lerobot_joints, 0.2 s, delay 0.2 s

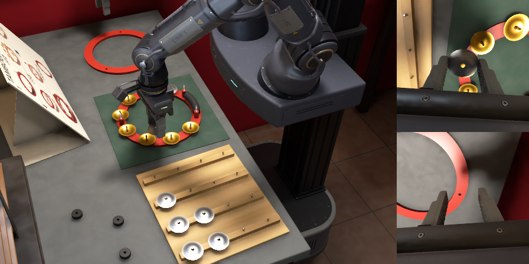R joints 20 27 -7 99 -21 47 -24, 430 -402 911, 0 0 -100, 21 -98 0, 44. L joints 1 37 12 109 -40 45 46, 437 158 887, 0 0 -100, 11 -99 0, 43. Torso joints 529. Camera 681 1041 1766, -27 -66 -70, -93 37 0
{"right_j1.pos": 19.6, "right_j2.pos": 26.6, "right_j3.pos": -6.6, "right_j4.pos": 99.2, "right_j5.pos": -20.9, "right_j6.pos": 47.2, "right_j7.pos": -24.3, "right_grip.pos": 40, "left_j1.pos": 1.2, "left_j2.pos": 37.1, "left_j3.pos": 11.7, "left_j4.pos": 108.9, "left_j5.pos": -40.0, "left_j6.pos": 45.0, "left_j7.pos": 45.8, "left_grip.pos": 39, "t1.pos": 528.8}

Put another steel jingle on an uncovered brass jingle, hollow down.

{"right_j1.pos": 19.6, "right_j2.pos": 26.6, "right_j3.pos": -6.6, "right_j4.pos": 99.2, "right_j5.pos": -20.8, "right_j6.pos": 47.2, "right_j7.pos": -24.3, "right_grip.pos": 40, "left_j1.pos": -12.4, "left_j2.pos": 46.4, "left_j3.pos": 12.1, "left_j4.pos": 100.2, "left_j5.pos": -38.3, "left_j6.pos": 48.4, "left_j7.pos": 58.7, "left_grip.pos": 36, "t1.pos": 528.7}
